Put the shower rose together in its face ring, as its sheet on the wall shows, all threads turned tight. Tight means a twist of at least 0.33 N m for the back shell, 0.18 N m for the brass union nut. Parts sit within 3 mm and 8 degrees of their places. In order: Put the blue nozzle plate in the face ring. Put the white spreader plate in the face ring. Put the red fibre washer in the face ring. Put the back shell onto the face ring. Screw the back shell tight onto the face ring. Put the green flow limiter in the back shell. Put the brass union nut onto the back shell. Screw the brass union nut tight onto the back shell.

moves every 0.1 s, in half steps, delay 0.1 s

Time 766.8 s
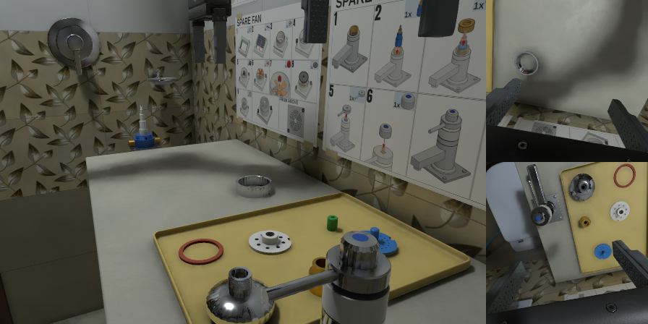C517 R523497320500600500457500590110e486416271 L483503433500600500457500590110e423423449

hold
B501500506
B503500521
L499500503 B506500539
R500500509 B509500552
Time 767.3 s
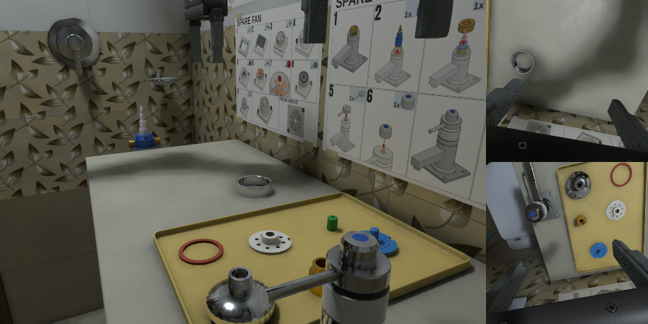C517 R525497329500600501452500588110e491417279 L478503439500600501452500588110e418423452

L498502510 B510500556
B509500551
B506500537
R499498492 B503500517
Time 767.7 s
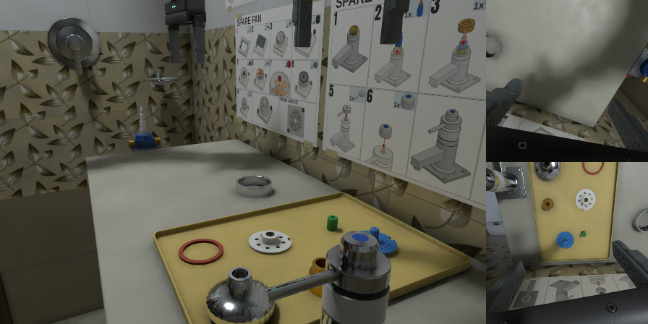C517 R528497355500600500441500580110e500417297 L466504458500600500440500580110e406423460

R500498489 L500496489
L502498490
L503500497
R501500502
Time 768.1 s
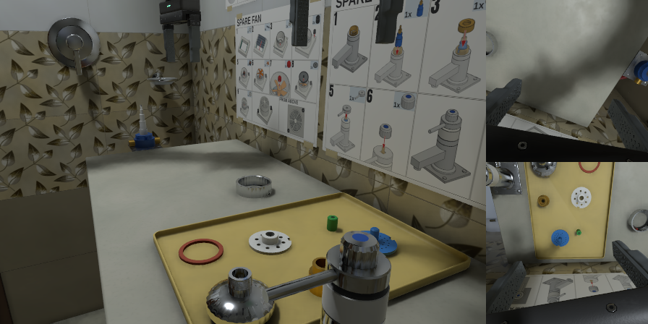C517 R528497356500600500439500580110e502417301 L465503458500600500439500580110e403423461

hold
hold
hold
hold
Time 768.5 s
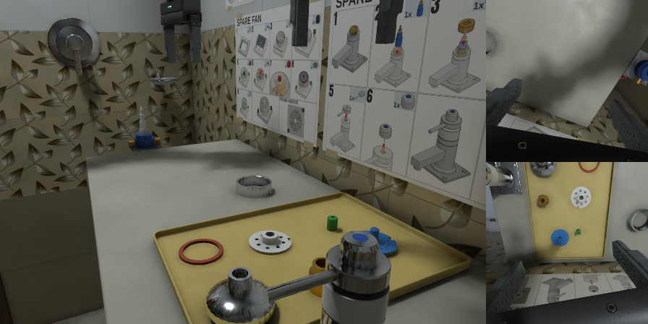C517 R528497356500600500439500580110e502417301 L465503459500600500439500579110e403423461

hold
hold
R501504502500500500460 L501508487500506500486
R502508499500498500460 L501516467500514500500
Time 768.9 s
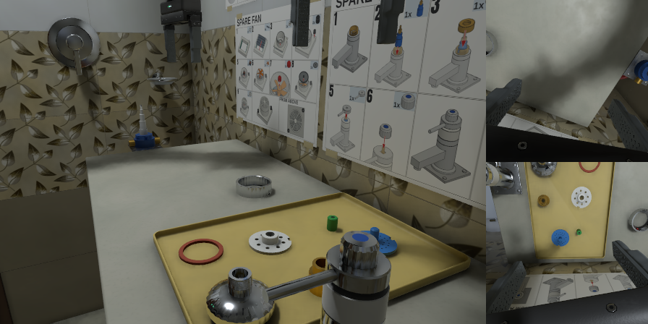C517 R528497356500600500439500580110e502417301 L465504458500600500440500580110e404423461

R505516498500496500460 L503526446501542497500
R508524499500492500460 L505532437503570497500
R511532500500484500460 L506532438505590491500
R513538501500474500462 L507528447507598486500e497490497
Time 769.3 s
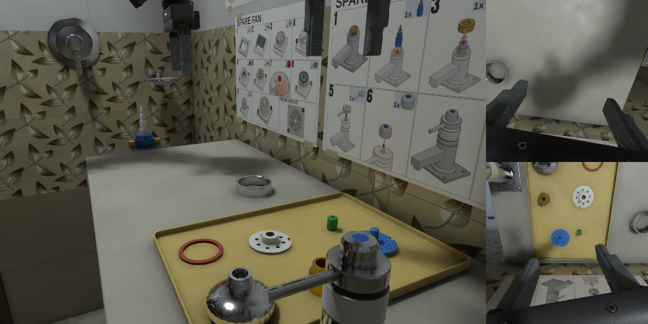C517 R529501356500600500436500577063e503418301 L465509448502600501471499596096e405424461

R513542501500464500500 L508526455511600480500e490486502
R513544501500458500500 L508524455516598478500
R515544500500454500500 L511524456522596475500
R518546501502452499500e515534504 L513524455525596473500
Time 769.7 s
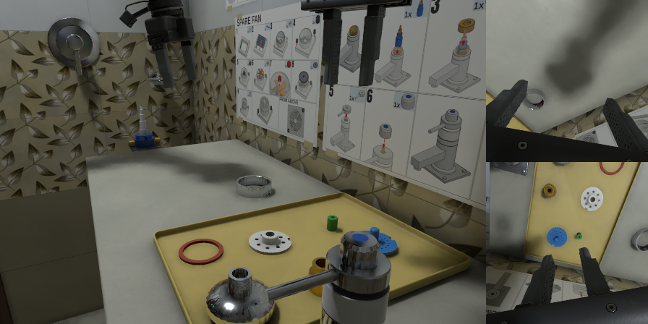C517 R532510356500600500419500558032e505422303 L467514438517598504538489592096e404422461

R517550499500450500500e515536504 L514526457533594475500
R517550499500452500500e515538504 L514526457537592475500
R516548502499452498500e514538507 L514526457542590477500
R516548502502452499500e513536505 L513526459547588477500
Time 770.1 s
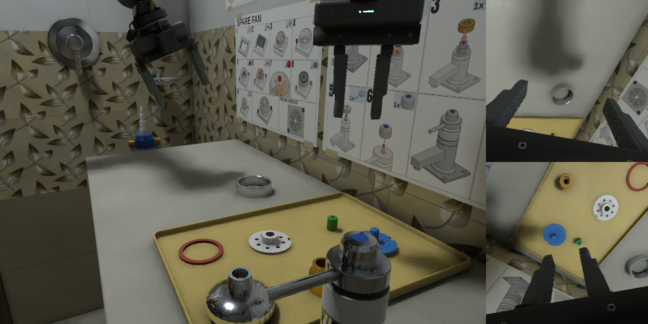C517 R535520356500600500404500527032e508429304 L470520429539592508581462544096e405422459

R518550501500452500500e513540505 L513526459554586478500
R518552501500454500500e512540508 L515528460558582479500
R521556502500464500500e511544510 L517530460562580482500
R521558502500476500500e511550510 L517530464566576482500e545540463
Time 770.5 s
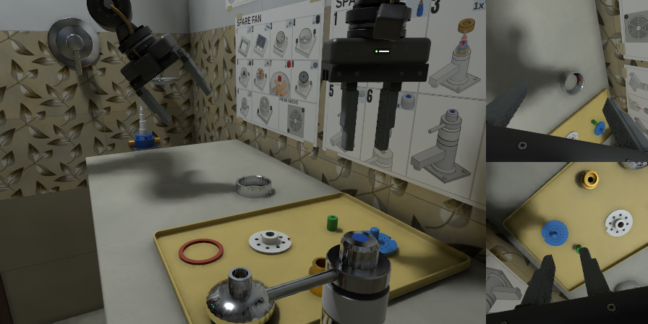C517 R539530356500600500400500495032e510437306 L473525421558580512580446475096e411424453

R519558505 L518530466571572482500e547560468
R519556505 L519532468574570480500e547584477
R518550505 L522538466579564481500e543610488
R515544504e505540511 L526544469579556476500e537636495
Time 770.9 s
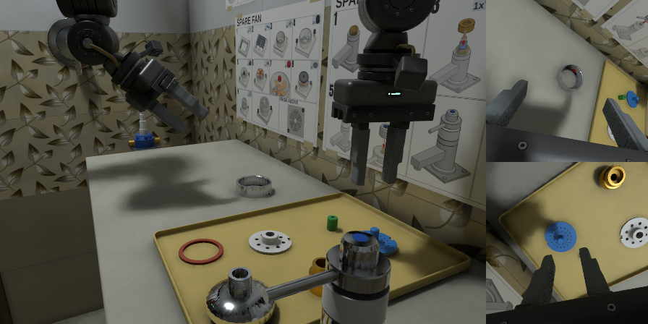C517 R544543357499600499401499488032e513448310 L477533413577562516541471414096e422441446

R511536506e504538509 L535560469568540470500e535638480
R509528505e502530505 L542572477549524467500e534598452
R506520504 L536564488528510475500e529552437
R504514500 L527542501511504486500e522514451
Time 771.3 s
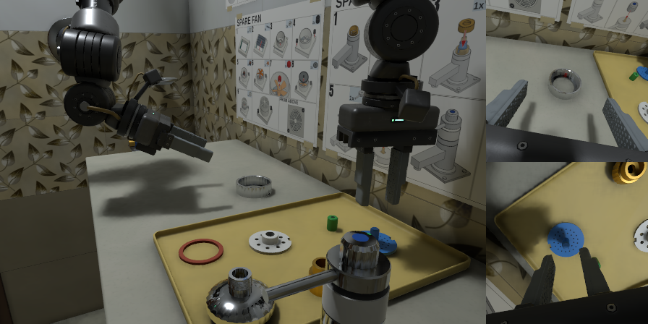C517 R545549358500600500401499488032e513454312 L484545408589542518520499402096e428460441

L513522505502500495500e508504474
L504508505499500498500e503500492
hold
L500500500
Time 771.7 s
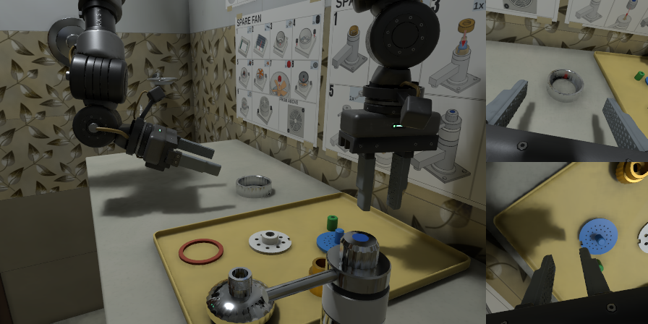C517 R546550358500600500401500488032e513455313 L486549409591537518519500402096e430462435

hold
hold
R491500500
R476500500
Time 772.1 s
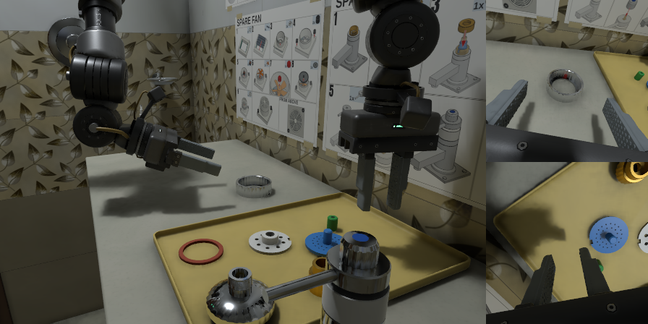C517 R546550358500600500401500488032e513455313 L487549408591538518519500402096e430462435

R455500498
R437504495502500499500
R430516494
R434530494
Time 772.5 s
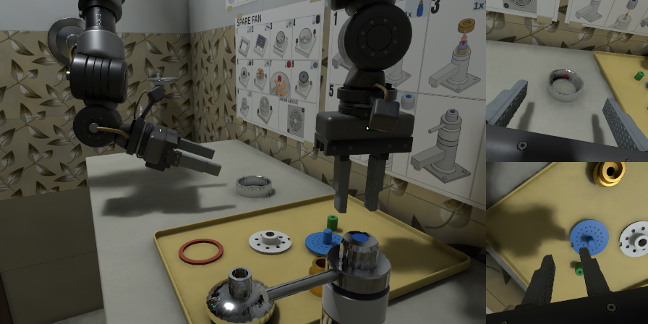C517 R536551358500600500401500488032e514455308 L486549409591538518519500402096e430462435

R460546498
R483554501
R498546501
R502526499
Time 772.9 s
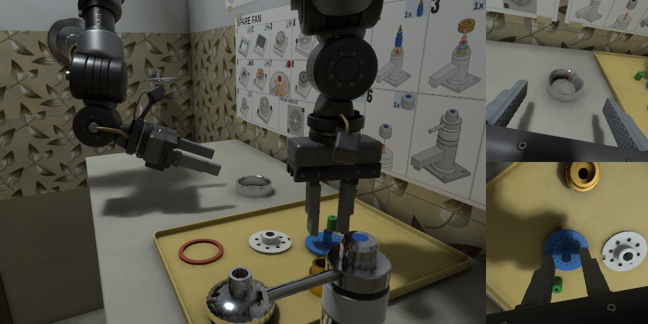C517 R529560357500600500401500488032e514460305 L486549409591538518519500402096e430462435

R500510500
hold
hold
hold
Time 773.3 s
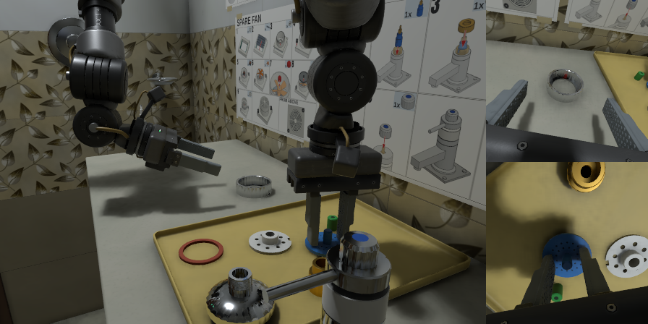C517 R529562357500600500401500488032e514462306 L486549409591538518519500402096e430462435

R500500500500500500475
hold
hold
hold
hold
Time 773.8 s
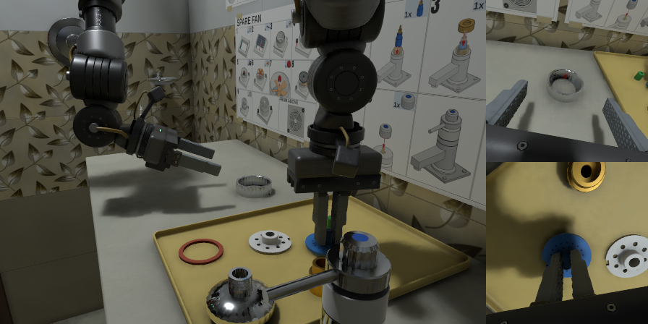C517 R529562357500600500401500488011e514462306 L486549408591538518519500402096e430462435

hold
R500498500
R500492500
R499482503
R496462511e499470503
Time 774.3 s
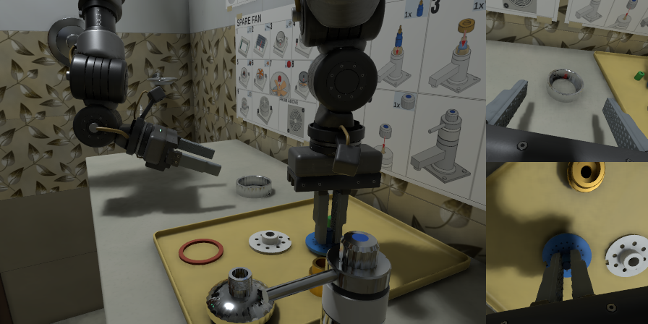C517 R529561357500600500401500488011e514461306 L487549409591538518519500402096e430462435

R490444522
R479438546
R466446572
R456468598498502501500
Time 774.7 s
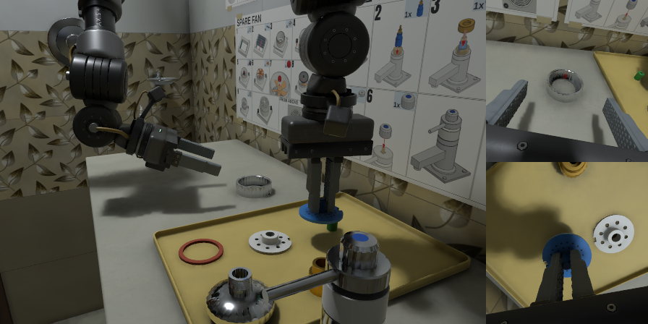C517 R526551364500600501401500488011e514456308 L486549408591538518519500402096e430462434

R450490614
R447504622500502500500e468504617
R447508622
R447510617500502500500
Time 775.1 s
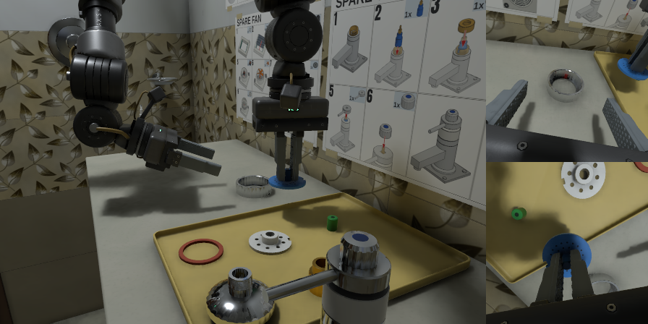C517 R517549387500600500401500489011e510455328 L487549409591538518519500402096e430462435

R450514610500502500500
R458520593
R469524573
R480522544
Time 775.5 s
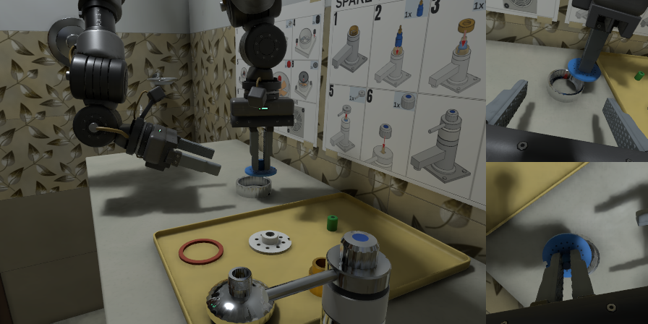C517 R507552407500600499400500490011e500459350 L486549409591538518519500402096e430462435

R490516522
hold
hold
R500500500
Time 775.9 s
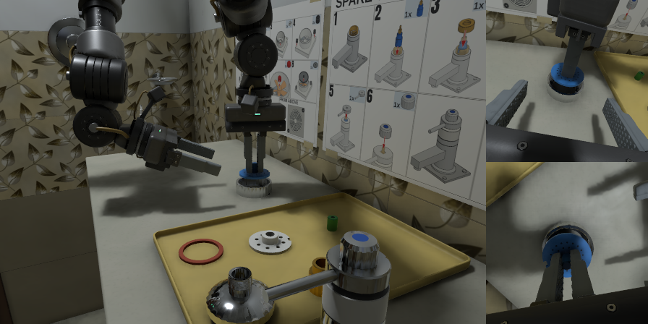C517 R505555412500600500400500490011e496462356 L486549408591538518519500402096e430462435

R500500500500502500500
hold
R500500500
R500502500
R500506500
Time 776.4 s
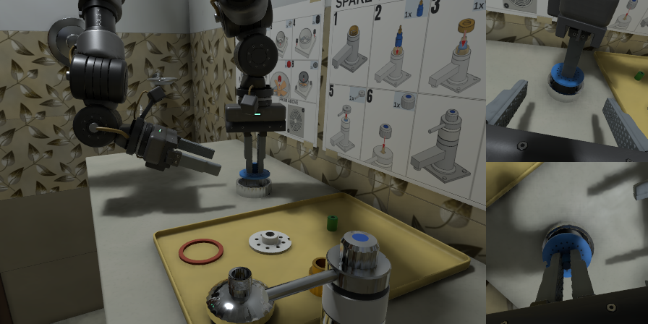C517 R505555412500600500400500491011e496462356 L486549409591538518519500402096e430462435

R497508499
R497510499
R498510501
R500510500
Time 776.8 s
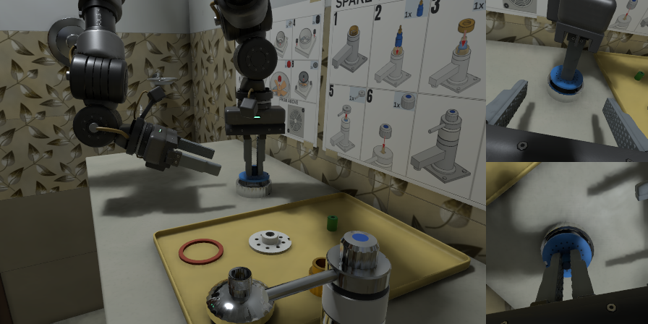C517 R505557412500600500400500491011e496463356 L486549409591538518519500402096e430462435

R500510500
R500512500
R500512500
R499512498
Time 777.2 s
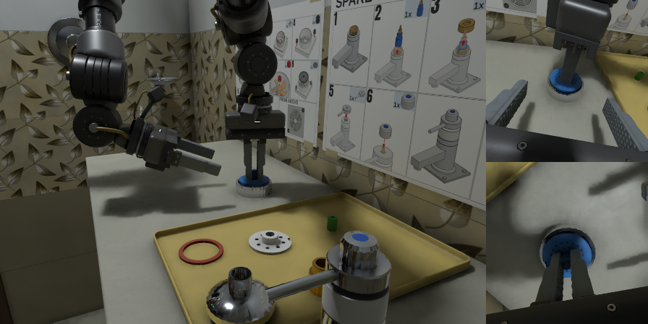C517 R505559412500600500400500491011e495465357 L486549409591538518519500402096e430462435

R500516500500498500500
R500518500
R501512502
R500510500
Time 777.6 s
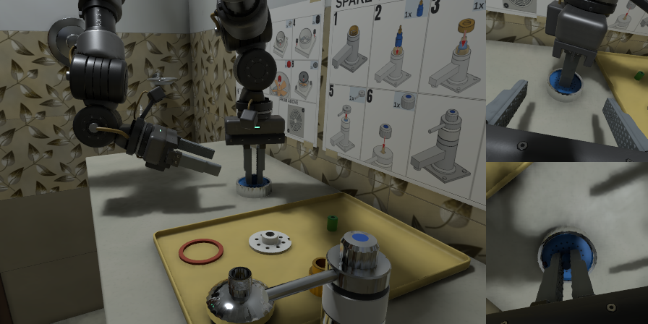C517 R505562412500600500400500490011e495467357 L487549409591538518519500402096e430462435

R500508500
R500510500
R500508500 L500500500
hold
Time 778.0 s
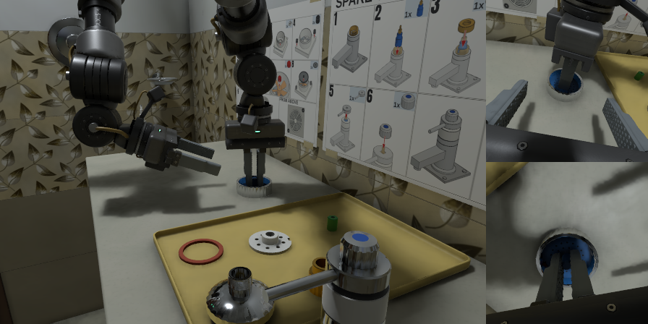C517 R505563412500600500400500490011e495468357 L486549409591538518519500402096e430462435

hold
R500500500
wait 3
R500500500500500500510
hold
hold
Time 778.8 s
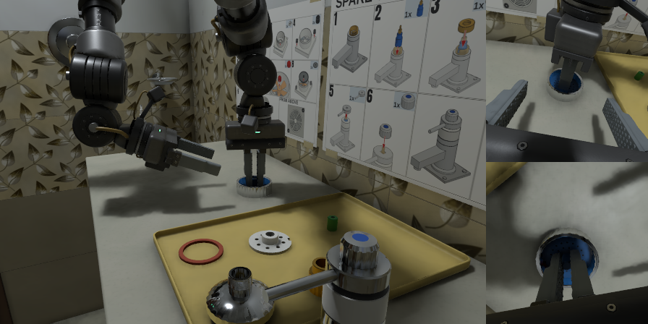C517 R505563412500600500400500490011e495468357 L486549408591538518519500402096e430462435

hold
R500494500
R497484499
R499462492500498500500
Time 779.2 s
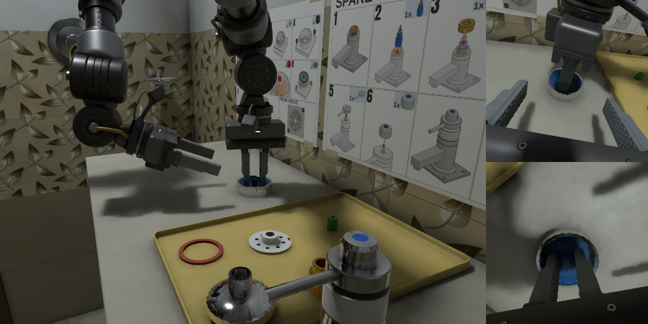C517 R505563412500600500400500490021e495468357 L486549409591538518519500402096e430462435

R501430473500492500500
R505416443500478500500
R507436401500456500500
R511466366500438500500e559448376
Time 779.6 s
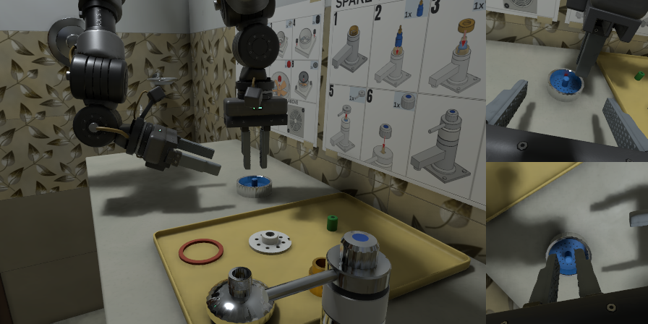C517 R506549402501600500403501475021e503456345 L486549409591538518519500402096e430462435

R513488350500428500500
R512498353498430501500
R510504360498436501500
R508512379498448501500
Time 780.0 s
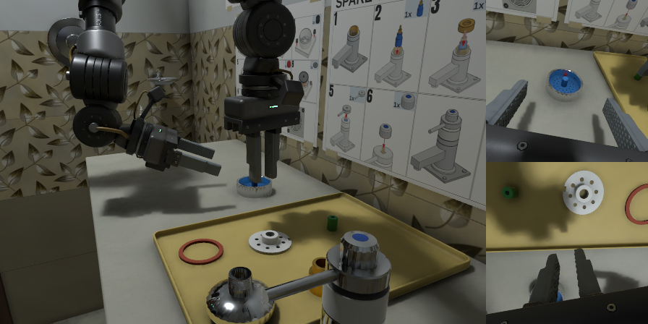C517 R508547376501600501422501437021e510451324 L487549408591538518519500402096e430462435

R506520414498468501500
R502522451498486501500
R501514482
hold
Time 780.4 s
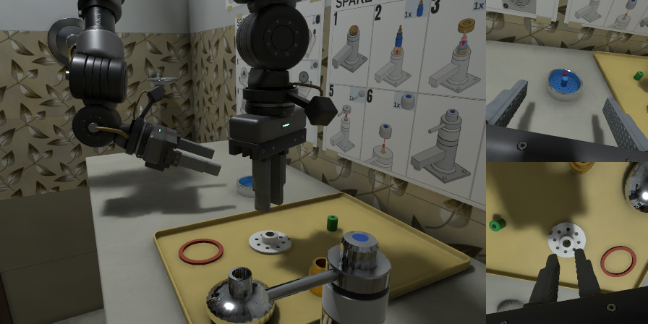C517 R509551360500600500437501423021e513452307 L486549408591538518519500402096e430462435

hold
hold
R501512497500500500519
R502528499e501512508
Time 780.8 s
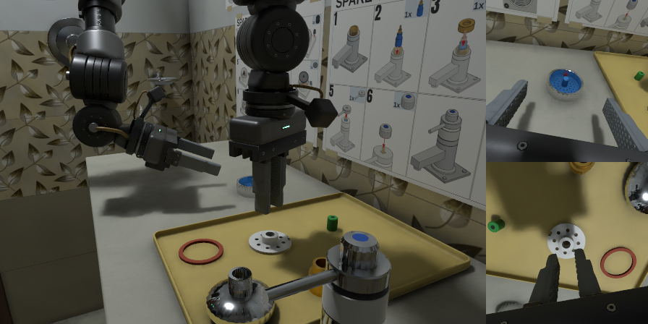C517 R509551360501600500437500423021e513452307 L486549409591538518519500402096e430462435

R502548499501500502500
R500556500
R500548500
R500530500
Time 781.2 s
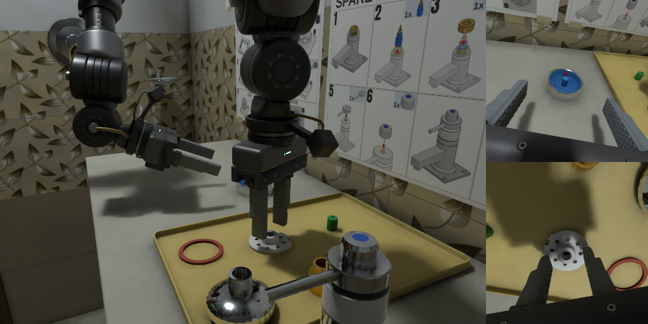C517 R509561360500600500437500423040e514459309 L486549408591538518519500402096e430462434

R500514500
hold
hold
R500500500500500500475
hold
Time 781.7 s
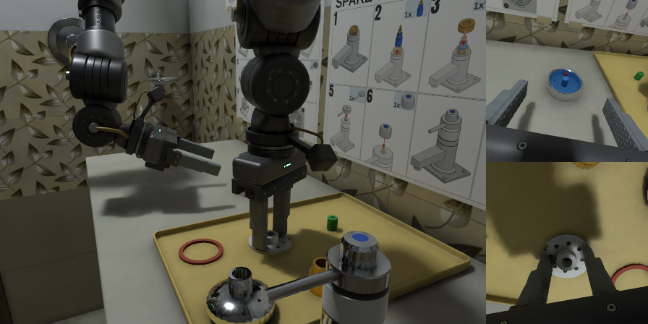C517 R509563360500600500437500423040e514460309 L486549408591538518519500402096e430462434

hold
hold
R500498500
R500490500
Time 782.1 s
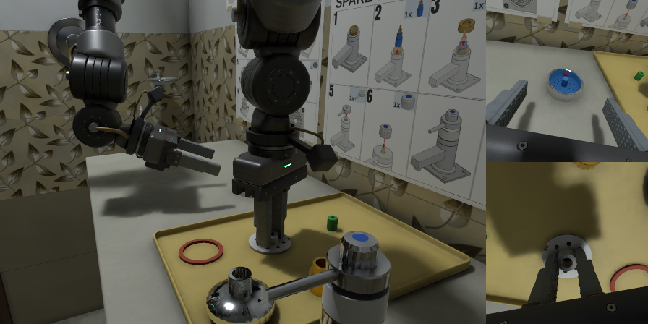C517 R509563360500600500437500423022e514460309 L486549408591538518519500402096e430462434

R499480503500500500490
R498460514
R497442532
R493438564500498500500
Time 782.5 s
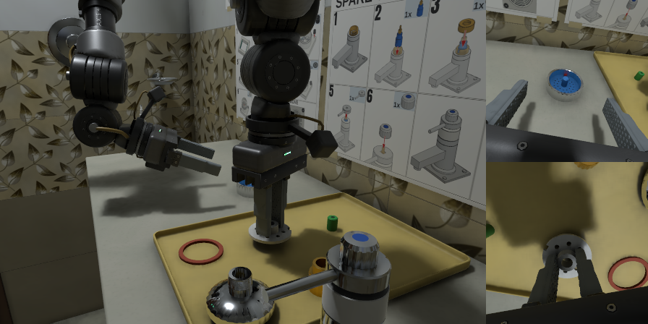C517 R509556363500600501437500423022e514456310 L487549408591538518519500402096e430462434

R493450593e481466585
R490474620497496499500
R490494636497496499500
R487510639500494500500
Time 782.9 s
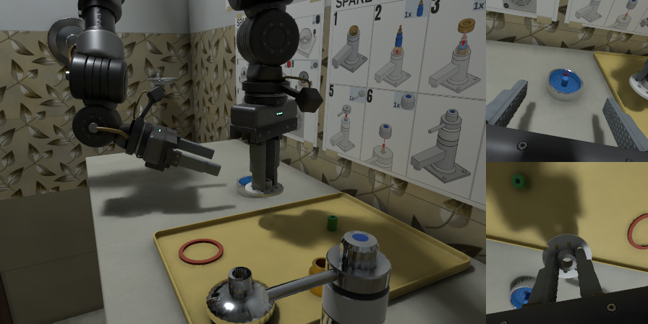C517 R507550385500600499438499421022e508452331 L486549409591538518519500402096e430462435

R488516632
R489520610
R492524586502498499500
R496524554
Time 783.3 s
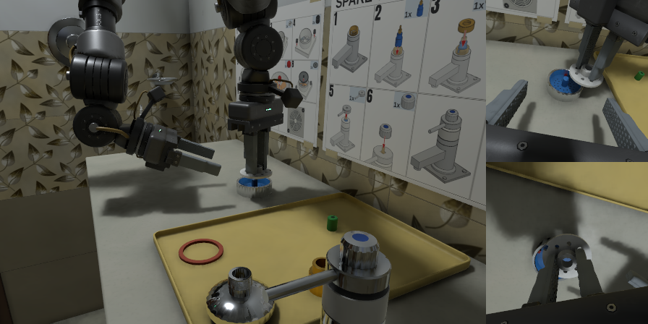C517 R505553406499600499440499420022e500456349 L486549409591538518519500402096e430462435

R500518529
R500510511
hold
hold
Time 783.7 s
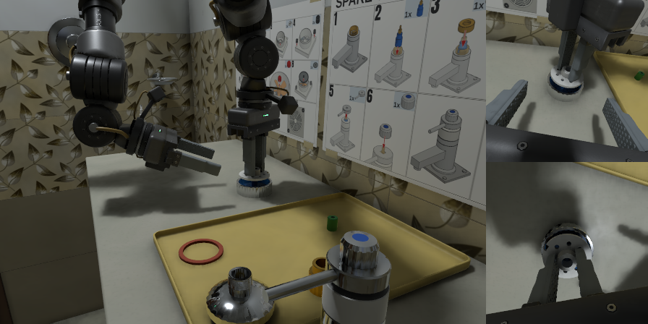C517 R505556412500600500440500420022e495460357 L486549409591538518519500402096e430462435

hold
hold
R502502499
R502506499
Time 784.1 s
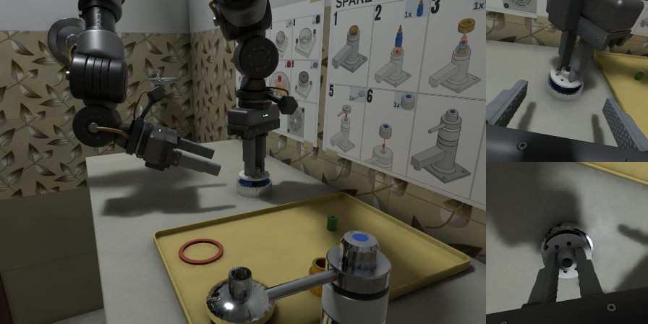C517 R505556412500600500440500420022e495461357 L486549409591538518519500402096e430462435

R499510498
R500512500499498498500
R500512500
R500512500
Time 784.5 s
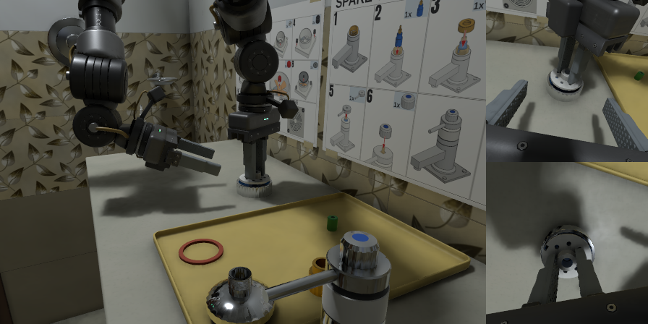C517 R505558412500600500441500419022e495462357 L486549408591538518519500402096e430462435

R499512498
R499512498
R500514500
R500514500
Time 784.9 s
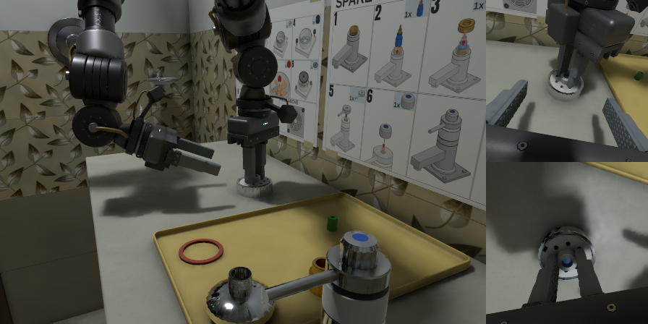C517 R505560412500600500441500419022e495463357 L486549408591538518519500402096e430462435

R500512500
R498512501
R498508501
hold
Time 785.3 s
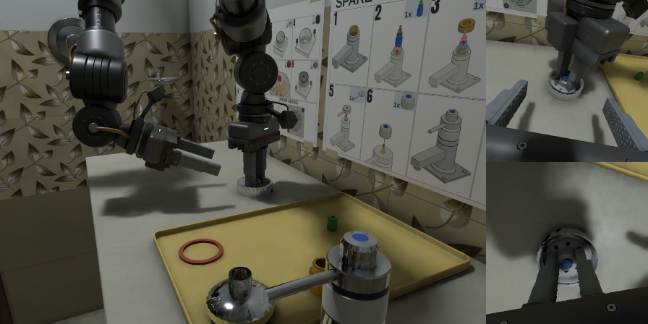C517 R505562412500600500441500419022e495465358 L486549408591538518519500402096e430462435

R500506500
hold
hold
R500500500500500500500
hold
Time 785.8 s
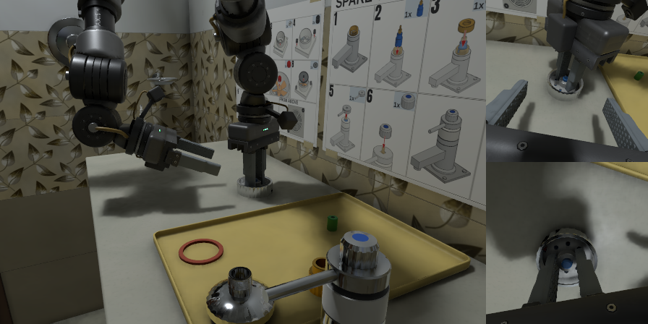C517 R505563412500600500441500419022e495465358 L486549408591538518519500402096e430462435

hold
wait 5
R500500500500500500510
R500500500500500500508
hold
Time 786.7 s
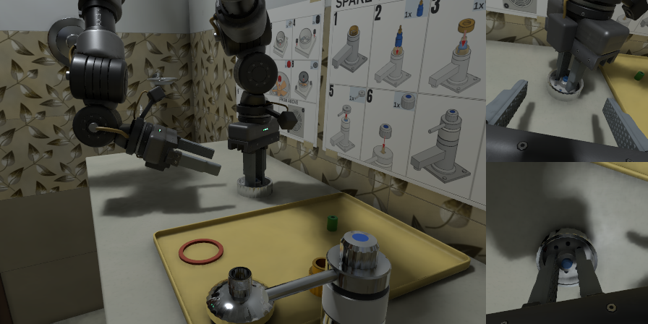C517 R505563412500600500441500419023e495465358 L486549409591538518519500402096e430462435

hold
R500496500
R500488500
R498472496
